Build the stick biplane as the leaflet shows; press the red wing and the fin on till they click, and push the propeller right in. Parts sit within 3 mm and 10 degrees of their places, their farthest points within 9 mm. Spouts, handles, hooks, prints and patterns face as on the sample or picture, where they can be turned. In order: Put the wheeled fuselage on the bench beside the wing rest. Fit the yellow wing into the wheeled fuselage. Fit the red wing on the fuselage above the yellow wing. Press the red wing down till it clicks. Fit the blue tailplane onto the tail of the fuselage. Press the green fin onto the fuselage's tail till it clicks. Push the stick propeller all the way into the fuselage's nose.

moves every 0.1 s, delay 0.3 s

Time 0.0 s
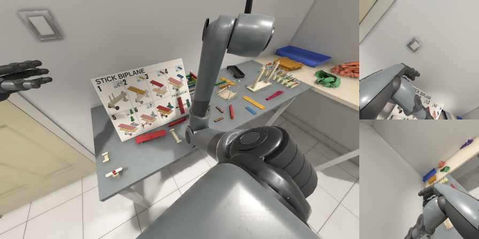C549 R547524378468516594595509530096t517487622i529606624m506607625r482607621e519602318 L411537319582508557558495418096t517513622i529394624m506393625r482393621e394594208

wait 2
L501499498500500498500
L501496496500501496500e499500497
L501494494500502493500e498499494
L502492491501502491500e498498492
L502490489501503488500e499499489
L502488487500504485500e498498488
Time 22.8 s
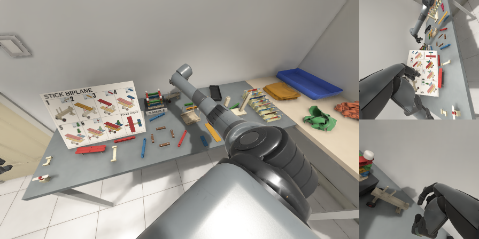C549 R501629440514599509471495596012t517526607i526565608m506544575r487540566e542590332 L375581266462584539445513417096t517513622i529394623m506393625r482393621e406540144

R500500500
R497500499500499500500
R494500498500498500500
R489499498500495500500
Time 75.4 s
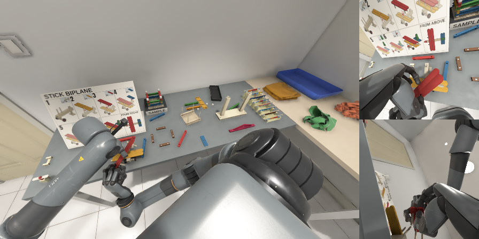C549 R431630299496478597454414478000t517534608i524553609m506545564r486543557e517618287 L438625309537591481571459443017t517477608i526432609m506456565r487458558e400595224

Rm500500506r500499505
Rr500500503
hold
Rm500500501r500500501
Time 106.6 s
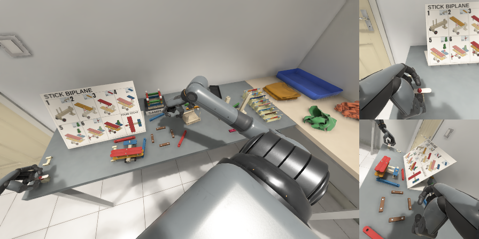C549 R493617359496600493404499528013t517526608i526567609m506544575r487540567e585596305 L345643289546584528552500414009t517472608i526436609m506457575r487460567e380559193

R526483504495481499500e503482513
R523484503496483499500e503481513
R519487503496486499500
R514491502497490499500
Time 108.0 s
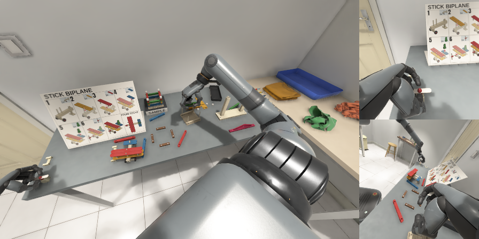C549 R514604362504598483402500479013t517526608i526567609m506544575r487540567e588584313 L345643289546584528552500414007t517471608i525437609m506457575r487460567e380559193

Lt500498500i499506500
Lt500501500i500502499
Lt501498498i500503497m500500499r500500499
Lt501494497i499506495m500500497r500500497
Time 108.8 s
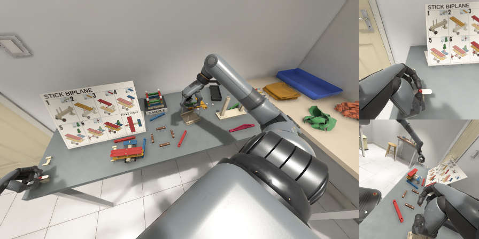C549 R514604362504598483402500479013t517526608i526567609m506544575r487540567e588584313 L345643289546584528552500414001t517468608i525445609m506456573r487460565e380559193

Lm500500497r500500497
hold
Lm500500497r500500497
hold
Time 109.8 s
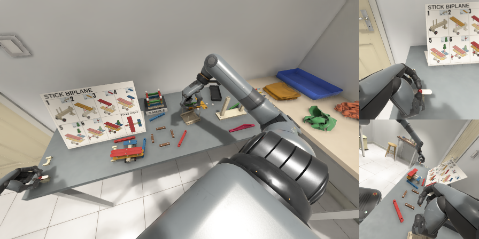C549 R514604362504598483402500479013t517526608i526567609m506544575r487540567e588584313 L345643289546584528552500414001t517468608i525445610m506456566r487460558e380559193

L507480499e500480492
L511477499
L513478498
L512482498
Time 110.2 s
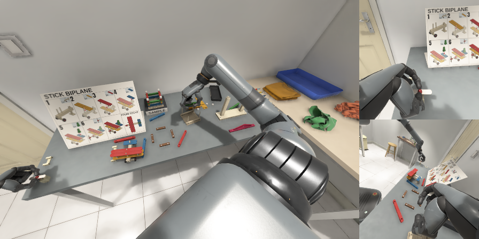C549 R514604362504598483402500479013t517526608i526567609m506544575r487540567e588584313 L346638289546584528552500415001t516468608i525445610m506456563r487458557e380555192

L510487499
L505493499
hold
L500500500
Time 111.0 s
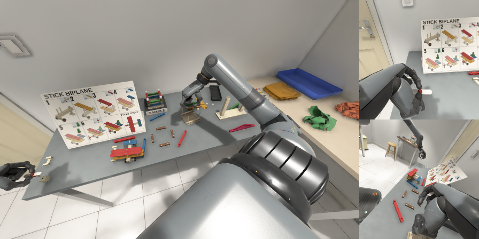C549 R514604362504598483402500479013t517526608i526567609m506544575r487540567e588584313 L352628288546584528552500415001t516468608i525445610m506455563r487458557e381546186

B537501519
R496502504499500499500 B548501524
R495502504 L496504502 B555501527
B558501527
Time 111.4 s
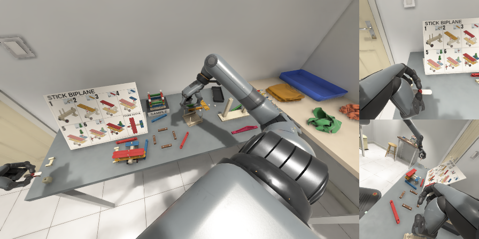C548 R513604363503599483402500479013t517526608i526567609m506544575r487540567e589584312 L351627288546584529552501415001t516468608i525445610m506455563r487458557e381546186

B555501527
B547501523
B534501517
L502498499 B520500509
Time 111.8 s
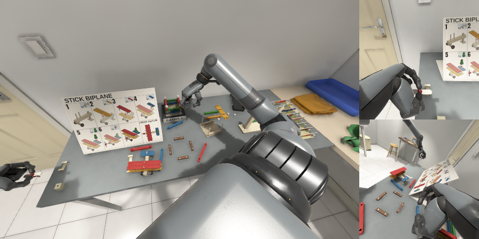C549 R514604362504598482402500479013t517526608i526567609m506544575r487540567e588584313 L352628287546584528552500415001t516468608i525445610m506455563r487458557e382546185

hold
R504498497
hold
L500500500t503491497r500499500
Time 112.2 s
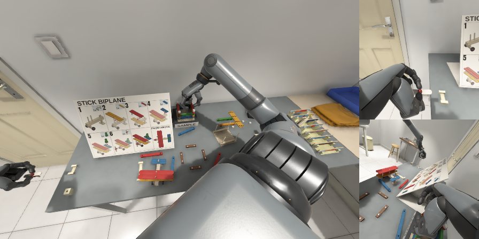C549 R514605362505598482402501479013t517526608i526567609m506544575r487540567e589584312 L353628287547584528552500414001t516468608i525445610m506455563r487458557e383546184

hold
hold
hold
hold
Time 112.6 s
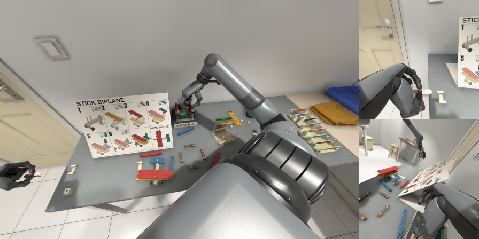C549 R513604362504598482402500479013t517526608i526567609m506544575r487540567e588584314 L352627288546584529552500415001t517468608i525445610m506455563r487458557e381546186

R499500504t500500499i500499499 L506500501501501502500
R495501511t501503499i500496499m500500499r500500499 L512502503502503504500
R492501519t500502500i500497500m500500501r500500501 L520503504504505506500
R489501526t500501500i500499500m500500499r500499500 L527503505505507509500
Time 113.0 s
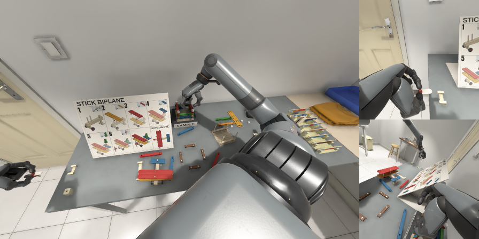C549 R513604362504598482402500479013t517526608i526567609m506544575r487540567e588584314 L352628288546584529552501414001t517468608i525445610m506455563r486457557e381546186

R484502531t500503499i500497499m500500498r500500498 L532502505507508512500
R480503533t500499500i500499500m500500499r500501500 L533502505508510513500
R474503530t500501499i500497499r500501500 L531503504508511513500
R469504525t500499501i500502501m500500502r500500501 L527502503508511514500
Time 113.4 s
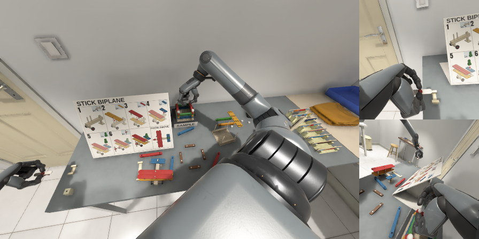C549 R510605371504598482402500479009t517528608i525564609m506544575r487540567e583583319 L362629290539587530544511411001t517468608i525445610m506455563r486457557e382545183

R466505517 L523501502508510514500
R465506510i500502501m500500501 L521500501508511513500
R465507504 L520500500508511513500
R466508500 L518501499508511513500
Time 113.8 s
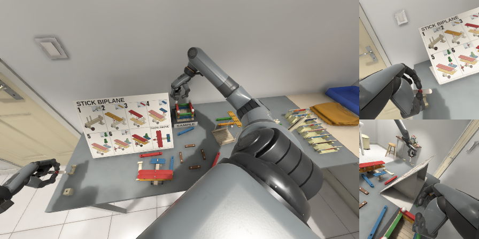C549 R498607383504598482402501479008t517529607i525562609m506544575r487541566e570581329 L374630291525590536525530408001t517468608i525445610m506455563r486457557e383545180

R469510498 L516500500508511513500
R473512498 L516501499508511513500
R478515497 L514500499508511513500e511531484
R481518497 L514501499508512513500
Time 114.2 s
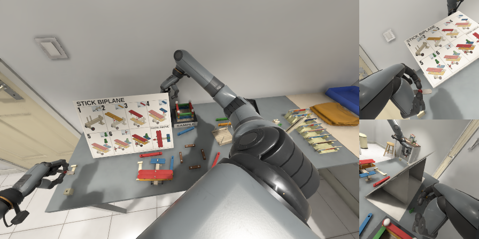C549 R483610385505598482402501479009t517529608i525564609m506544575r487540566e558582333 L381630292514589543502543410001t517468608i525445610m506455563r486457557e385552174

R485520498 L513500499508512513500
R487521499 L512500498508512513500
R490521499 L511500498508512513500
R492521499 L511500498508512513500
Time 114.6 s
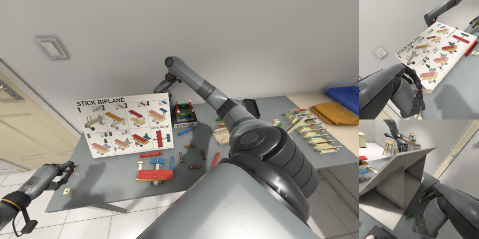C549 R474617384505598482402501479009t517529608i525564609m506544575r487540566e552584334 L387630292505585552478552417001t517468608i525445610m506455563r486457557e389565167

R494521499 L511500498508512513500
R495521499 L512500498507512513500e511518497
R496519499 L511500498507512513500e509515499
R497516499 L511500498508512513500e510516500
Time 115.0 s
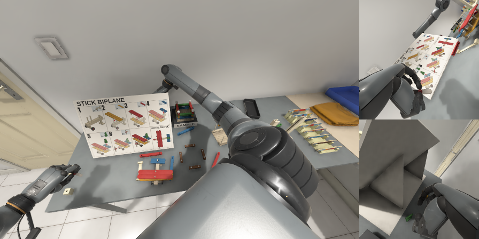C549 R470626383504598482402501479009t517529608i525564609m506544575r487540566e548587333 L392630291498579562454554430001t517468608i525445610m506455563r486457557e396578163

R498511500 L510501498508512512500e510516500
R499507500 L509500498508513512500e508514502
L508500498508513512500
L508500498508513512500
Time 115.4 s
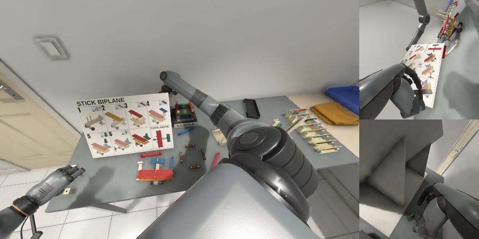C549 R468634383504598482402500479009t517529608i525564609m506544575r487540566e546589332 L396630290495571571432550446001t517468608i525445610m506455563r486457557e401585161

L507501497508513512500
L506501497507512512500
L505501498506511510500
R500500500 L504500499506510509500
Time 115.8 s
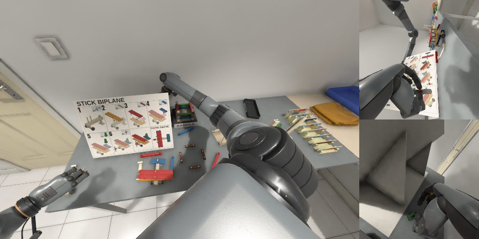C549 R468635383504598482402501479009t517529608i525564609m506544575r487540566e545590332 L400629290497562578417542464001t517468608i525445610m506455563r486457557e404591162

L502500499504507506500
L501501499502505504500
hold
L501500500
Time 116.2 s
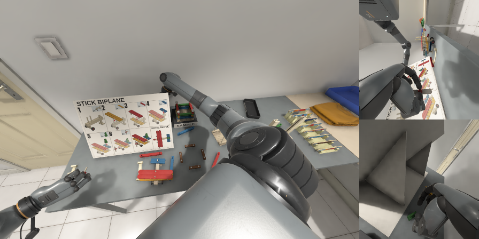C549 R468635383504598482402501479009t517529608i525564609m506544575r487540566e545590332 L402629289502553585406530484001t517468608i525445610m506455563r486457557e406594164

hold
hold
R499501500501498501500
R499502499502496501500 Lt501491495i499508495
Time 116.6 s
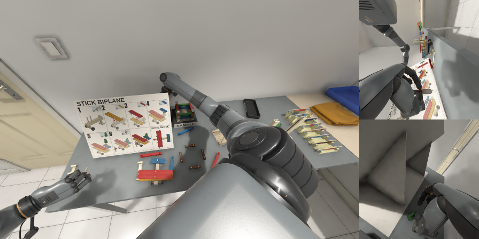C549 R468635383504598482402500479009t517529608i525564609m506544575r487540566e545590332 L402629289504552585405528487001t517468608i525445610m506455563r486457557e406594165

R498504499503494502500
R498507499504493502500
R498509499504493502500
R498510499504494502500
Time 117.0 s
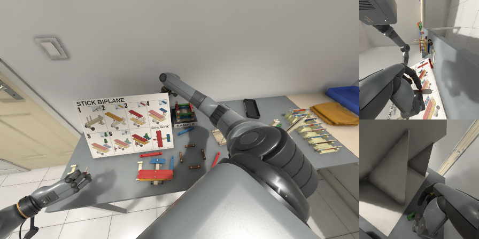C549 R467636383504599485403500475009t517529608i525564609m506544575r487540566e545590332 L402629289504552585405528487001t517468608i525445610m506455563r486457557e406594165

R498510499503496502500
R500511499
R500511499500499500500
R500511500
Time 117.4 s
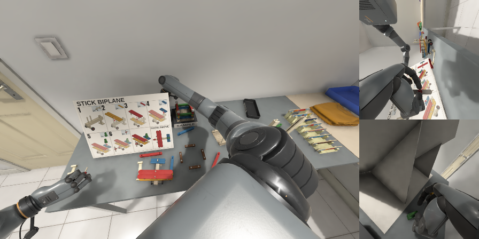C549 R466640383502600491406498466009t517529608i525564609m506544575r487540566e544591331 L402629289504552585405528487001t517468608i525445610m506455563r486457557e405594165

R500510500
R500508500
R500505500
R500503500
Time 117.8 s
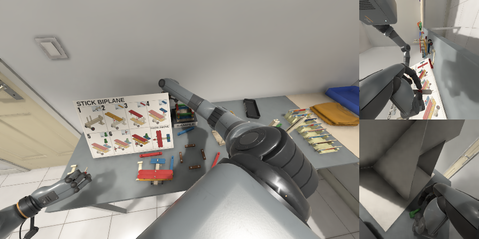C549 R466644383501600491406498465009t517529608i525564609m506544575r487540566e543592331 L402629289504552585405528487001t517468608i525445610m506455563r486457557e405594165

hold
hold
hold
R501501500t500506500i500495500
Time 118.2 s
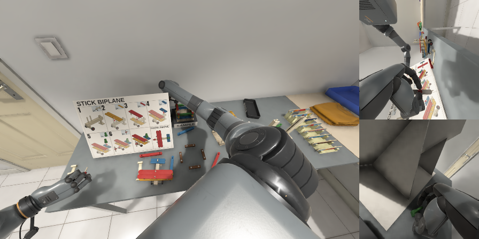C549 R466646383501600491406498465009t517529608i525564609m506544575r487540566e542592330 L402629289504552585405528487001t517468608i525445610m506455563r486457557e405594165

hold
Ri500495500
Ri500495500
Ri500495500
Rt500502500i500495500
Rt500503500i500494500
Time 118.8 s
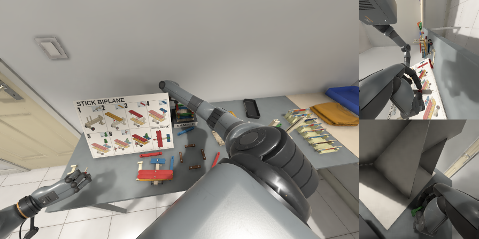C549 R466647383501600491406498465001t518534608i525559609m506544575r487540566e542592330 L402629289504552585405528487001t517468608i525445610m506455563r486457557e405594165

Rt500504500
Rt500500499i500499499
Rt501503498i500497497m500500499r500500499
Rt501507496i499494495m500500497r500500497
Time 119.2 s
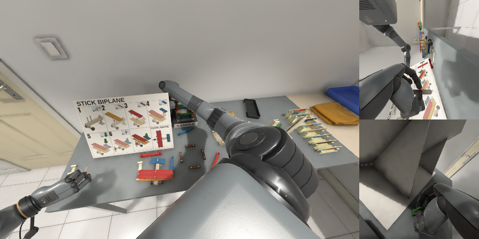C549 R466647383501600491406498465000t518536608i524553610m506544575r487540566e542592330 L402629289504552585405528487001t517468608i525445610m506455563r486457557e405594165

Rt501509495i499492494
Ri499492495m500500497r500500497
R500499500m500500497r500500497
R500497500m500500497
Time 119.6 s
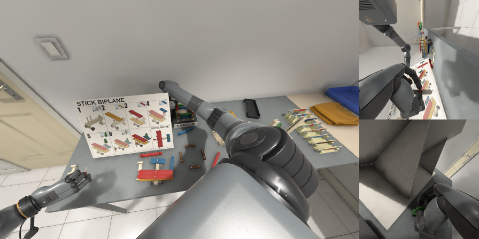C549 R466647383501600491406498465000t517537607i524552609m506544574r487540565e542592330 L402629289504552585405528487001t517468608i525445610m506455563r486457557e406594165

R501492500m500500497r500500497
R501487500m500500497r500500497
R502481500
R502476500m500500497r500501498
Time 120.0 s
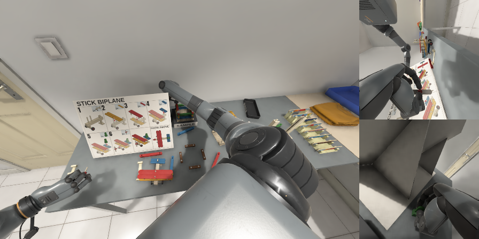C549 R466646383501600491406498465000t517537607i524552609m506544570r487540561e542592330 L402629289504552585405528487001t517468608i525445610m506455563r486457557e405594165

R503470499
R504466500t502509496m500500497r500501498
R507463500
R509461501
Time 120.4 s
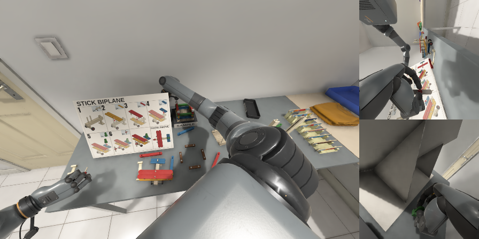C549 R467639383501600491406498465000t517537607i524552609m506544567r487541558e544591331 L402629289504552585405528487001t517468608i525445610m506455563r486457557e405594165

R514460501i499491495m500501499r500501499
R521461502
R530466502
R538471501
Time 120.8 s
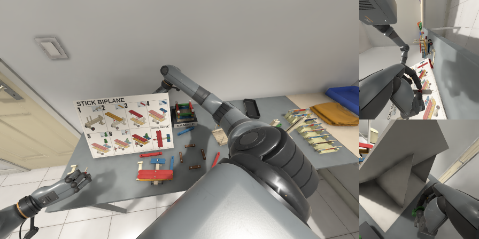C549 R470623383501600491406498465000t517537607i524552609m506544564r487542557e549587333 L402629289504552585405528487001t517468608i525445610m506455563r486457557e406594165

R545479500e533490494
R548487499
R545493497
R538496495
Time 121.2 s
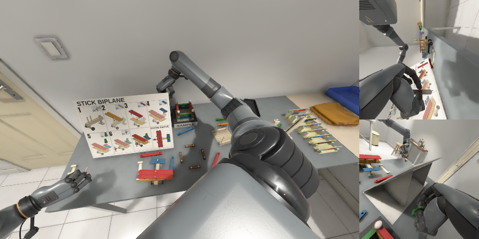C549 R482608384501600491406498465000t517537607i524552609m506545563r486543556e557583333 L402629289504552585405528487001t517468608i525445610m506455563r486457557e406594165

R528498495
R518500497
R509500498
hold
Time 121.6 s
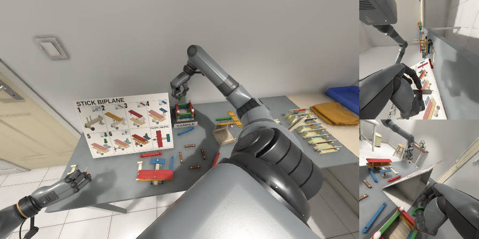C549 R501604382501600491406498465000t517537607i524552609m506545563r486543556e571580329 L402629289504552585405528487001t517468608i525445610m506455563r486457557e405594165

Lt503491496
hold
B499500499
B491500497
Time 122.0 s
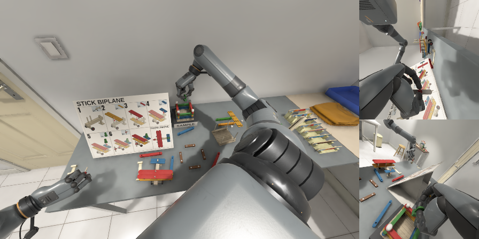C549 R506604381501600491406498465000t517537607i524552609m506545563r486543556e574580327 L402629289504552585405528487001t517468608i525445610m506455563r486457557e405594165

R500500500 B477500492
B461501485
B451501479
B447502478
